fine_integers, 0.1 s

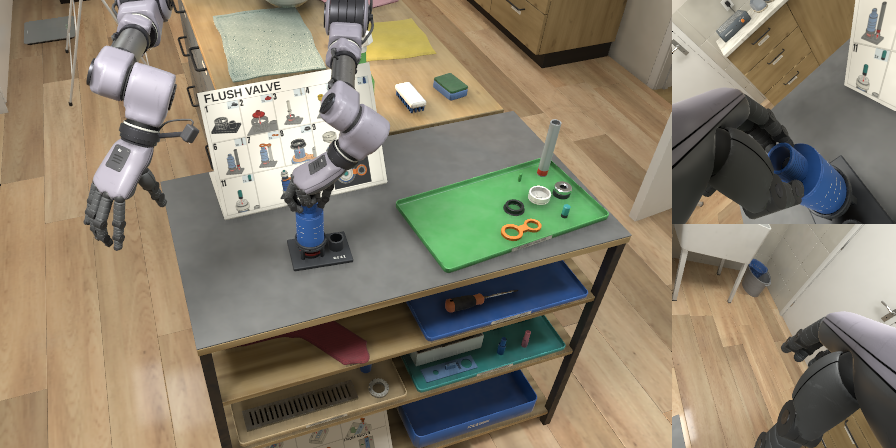R 704 -141 1159, 0 0 -100, 87 -50 0, 96, tips 15 -12 123, 26 105 124, 5 106 125, -16 106 122, -40 102 103. L 476 138 1003, -2 -3 -100, -17 99 -3, 31, tips 15 -26 124, 23 -74 126, 5 -71 125, -12 -43 56, -28 -40 50. Base. Camera 1513 218 1916, -73 -2 -68, -3 100 0
70409,-14075,115873,-27192,-15722,33,9600,1503,-1206,12306,2592,10544,12443,500,10635,12532,-1610,10621,12174,-3973,10203,10318,47621,13774,100282,2649,-31045,451,3136,1461,-2602,12375,2287,-7358,12550,500,-7116,12525,-1177,-4283,5573,-2771,-3995,5041,0,0,0

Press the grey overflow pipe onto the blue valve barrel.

70408,-14078,115868,-27193,-15722,34,9600,1499,-1201,12307,2591,10539,12445,500,10631,12533,-1610,10615,12175,-3972,10200,10320,47601,13764,100267,2647,-31042,452,3500,1461,-2307,12375,2271,-7486,12546,500,-7264,12519,-1177,-4233,5873,-2771,-3945,5291,4,-1,-1
